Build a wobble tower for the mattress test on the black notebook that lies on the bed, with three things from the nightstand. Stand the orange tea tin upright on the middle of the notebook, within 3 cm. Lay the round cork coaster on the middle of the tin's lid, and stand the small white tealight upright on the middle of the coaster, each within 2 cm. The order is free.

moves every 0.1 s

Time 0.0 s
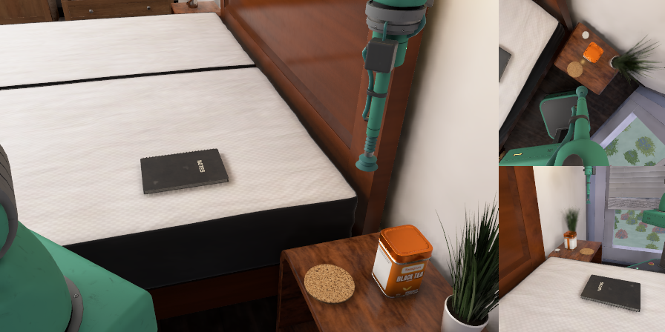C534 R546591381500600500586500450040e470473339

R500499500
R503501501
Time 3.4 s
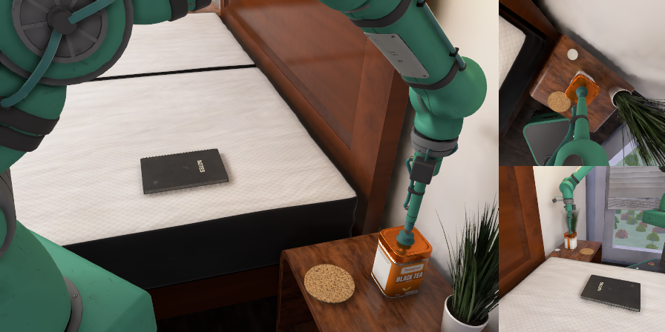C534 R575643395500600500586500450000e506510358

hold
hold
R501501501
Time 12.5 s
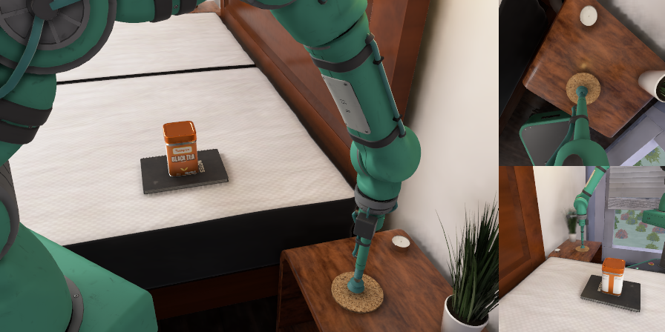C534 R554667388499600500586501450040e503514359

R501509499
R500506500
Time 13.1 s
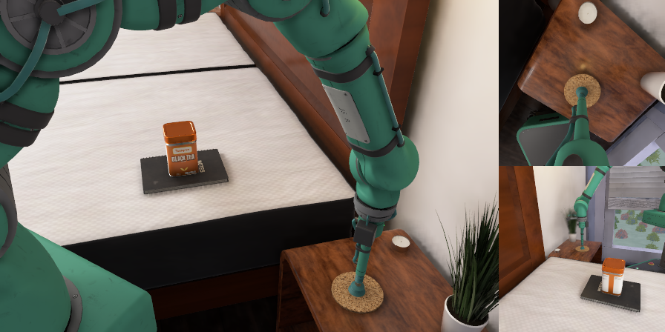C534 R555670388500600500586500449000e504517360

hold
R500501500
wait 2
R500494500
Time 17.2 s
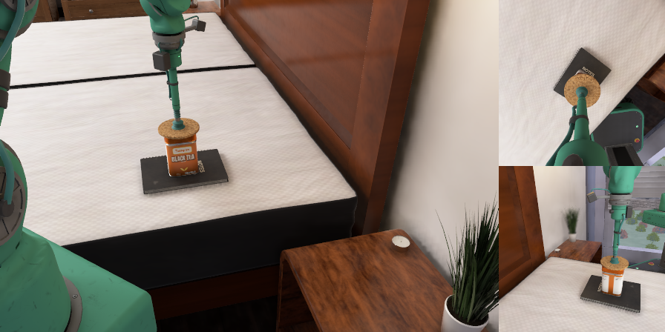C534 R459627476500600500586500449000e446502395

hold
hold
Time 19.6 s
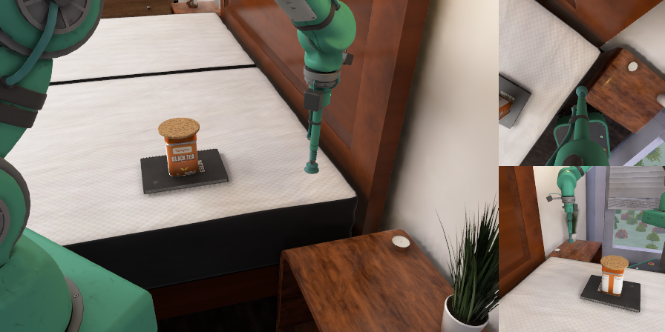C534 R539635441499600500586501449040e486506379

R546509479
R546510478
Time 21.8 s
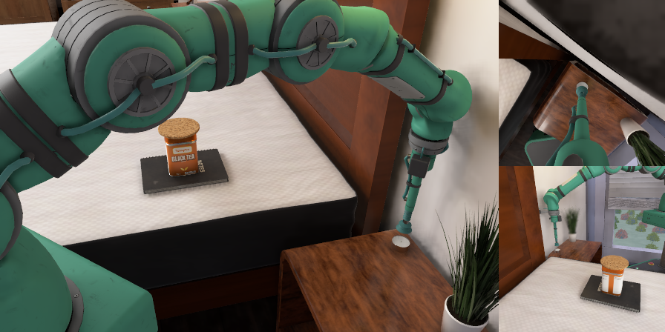C534 R585657420500600500586500449040e513538372

R499512500
R500518500
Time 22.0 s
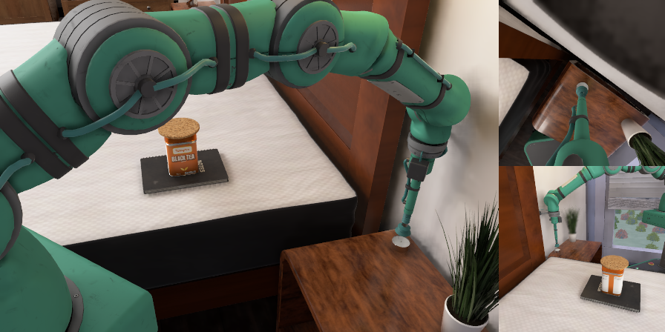C534 R585660420500600500586500449040e513540373

R500519500500500500460
R500515500
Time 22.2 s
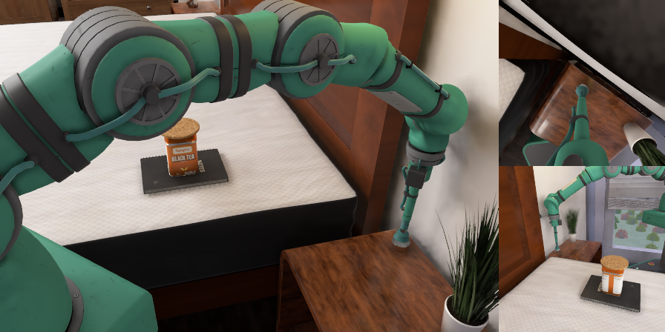C534 R585665420500600500586500449040e514544373

R500508500
R500503500
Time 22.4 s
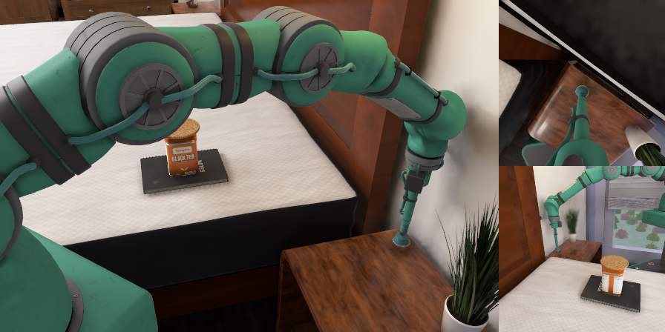C534 R585667421500600500586500449000e514546373

hold
hold
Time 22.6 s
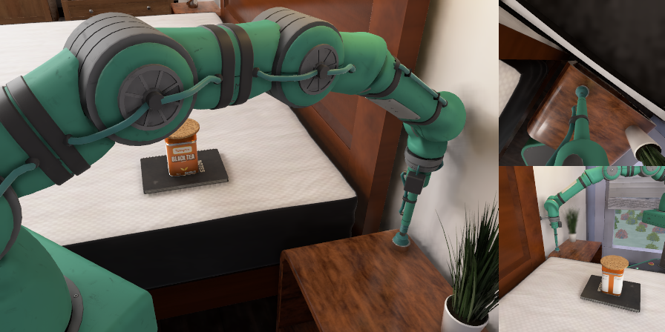C534 R585667421500600500586500449000e514546373

hold
hold
R500500500
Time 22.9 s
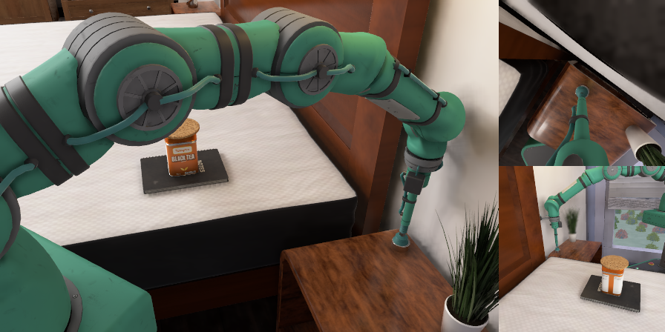C534 R585667420500600500586500449000e514546373

hold
R500501500
R501502500
hold
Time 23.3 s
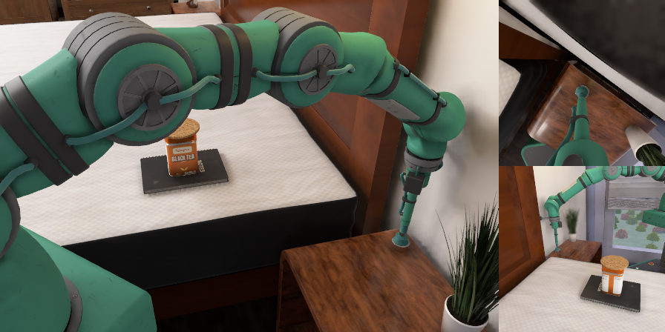C534 R585667420500600500586500449000e514546373

hold
R500494500
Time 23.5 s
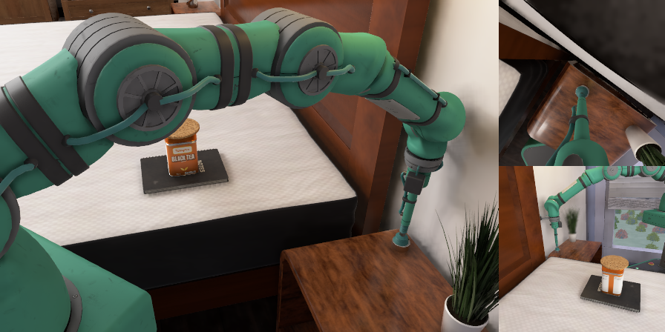C534 R585667420500600500586500449000e514546373

R500485500
R499469502
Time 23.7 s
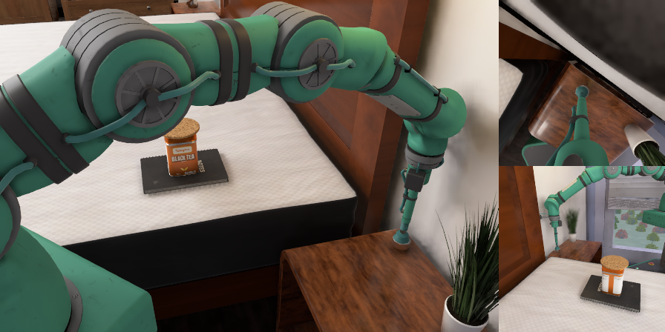C534 R585664420500600500586500449000e514544373

R495458503
R487452506
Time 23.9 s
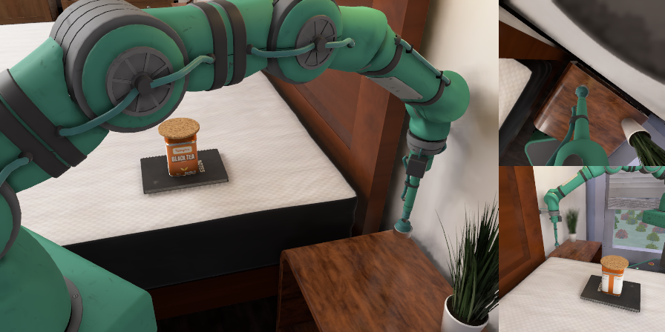C534 R584655421501600500586500449000e512536372

R478454509
R469459514
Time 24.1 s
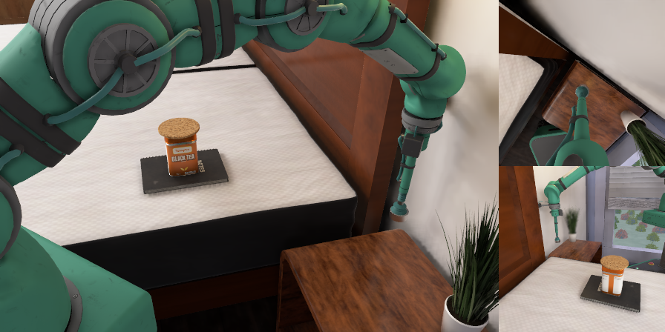C534 R579645423501600500586500449000e508526372

R462467517
R455477519
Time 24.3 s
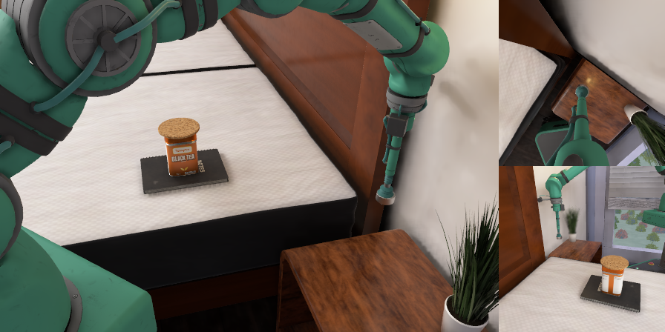C534 R571637427501600500586499449000e503518373

R453483521
R451488522
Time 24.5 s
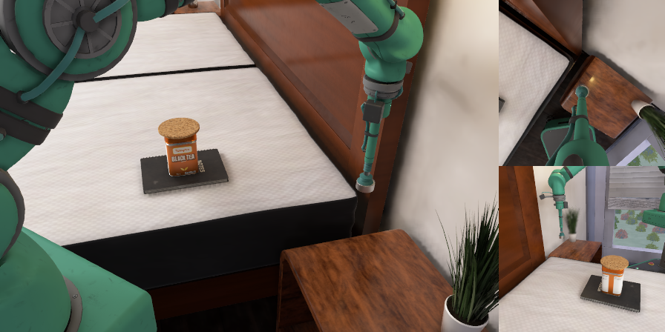C534 R560633431501600500586499449000e496511375

R451489522
R451489522
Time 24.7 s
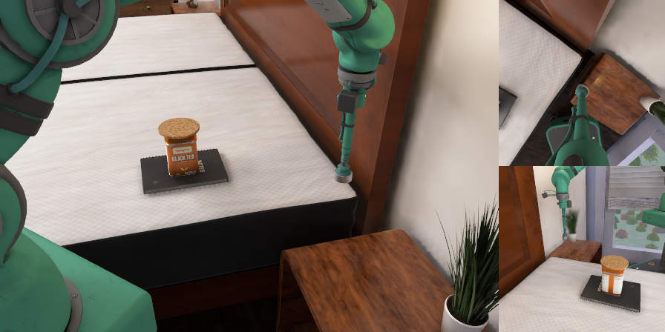C534 R549631436501600500586499449000e490507377

R451489522
R451489522
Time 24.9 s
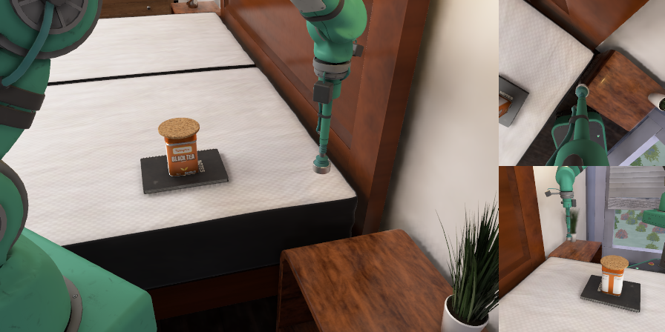C534 R538628441501600500586499449000e484503378

R451489522
R451490522
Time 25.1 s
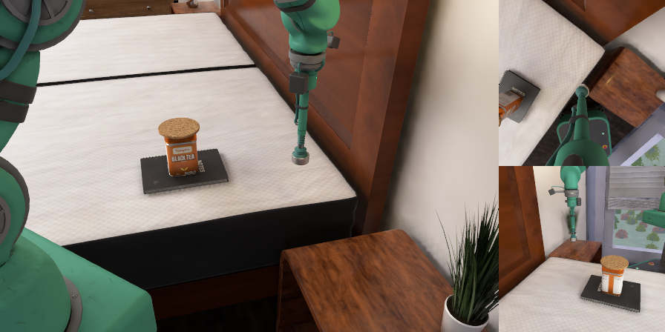C534 R527626446501600500586499449000e478500380

R452489522
R452489522
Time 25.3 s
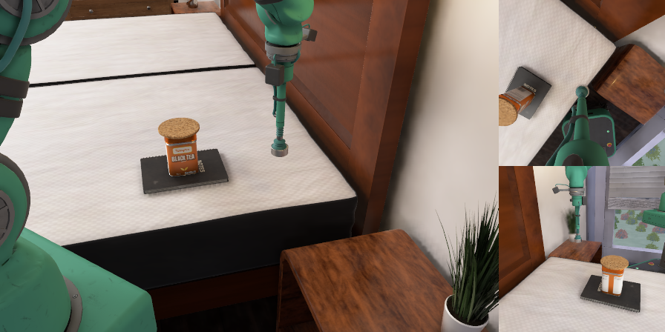C534 R516623451501600500586499449000e472497381

R451489522
R451489522
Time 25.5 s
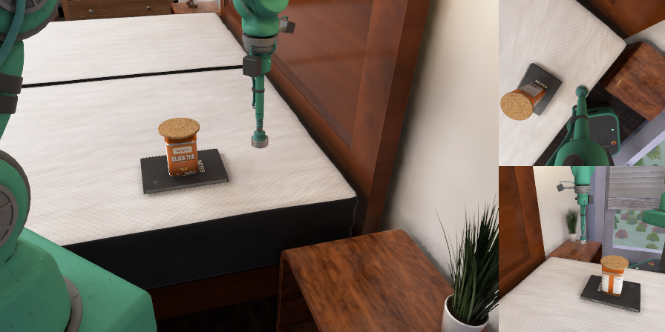C534 R505621456501600500586499449000e466496382

R451489522
R451489522
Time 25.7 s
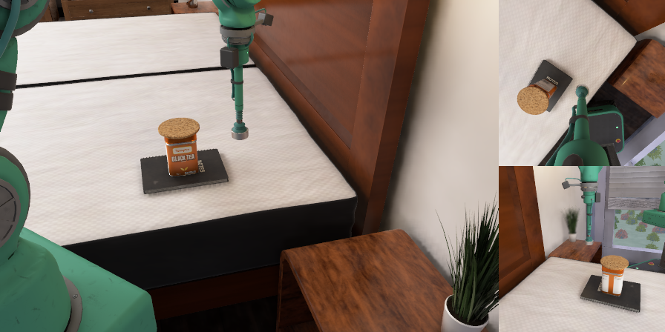C534 R493619460501600500586499449000e461494384

R451489522
R451491522
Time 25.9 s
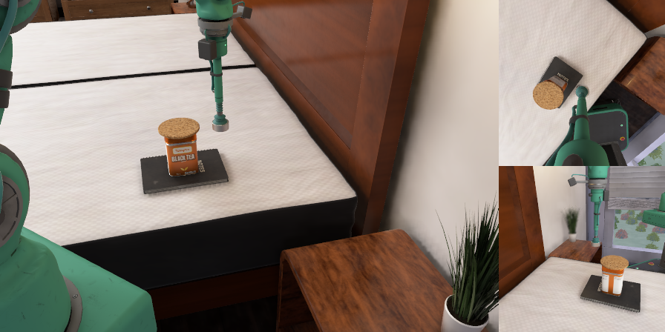C534 R482616465501600500586499449000e456494385

R452495522
R455503520
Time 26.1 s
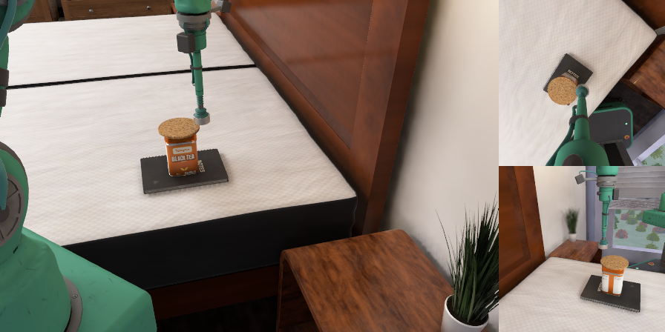C534 R471615470501600500586499449000e451494388

R461511517
R475516512
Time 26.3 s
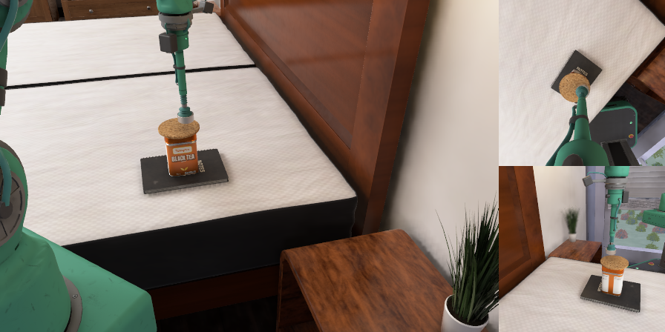C534 R462617474501600499586499449000e447497391

R488517506
R496514502
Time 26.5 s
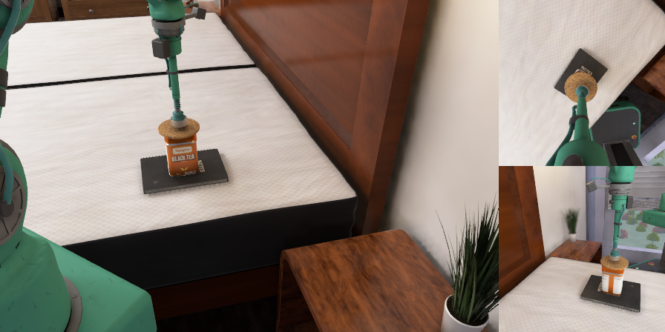C534 R459621476500600499586500449000e446499392

R499509501
R500504500
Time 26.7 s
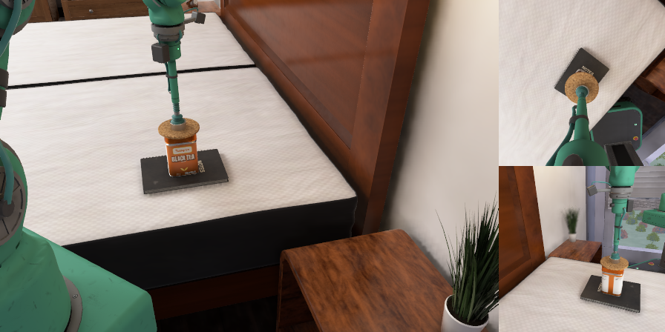C534 R459623476500600500586500449000e446500393

hold
hold
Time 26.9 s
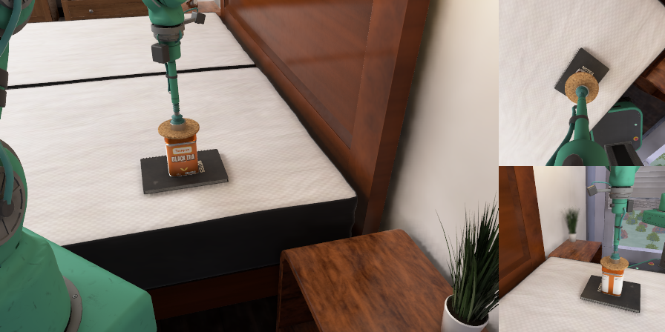C534 R459623476500600500586500449000e446500393

R500503500500500500530
hold
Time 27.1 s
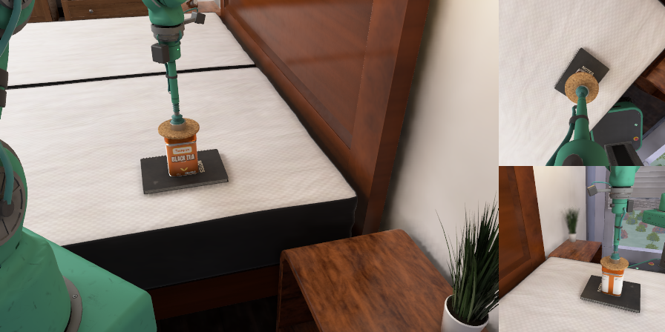C534 R459623476500600500586500449000e446500393

hold
hold
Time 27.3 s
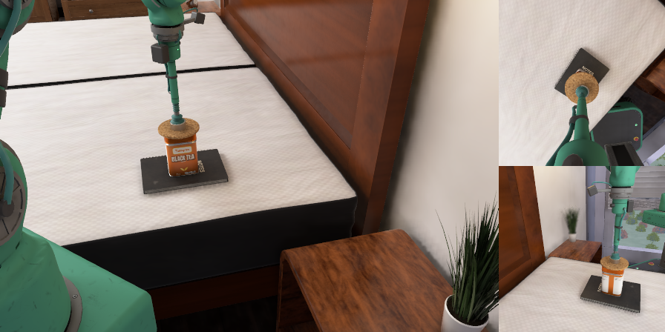C534 R459623476500600500586500449040e445500393

hold
hold
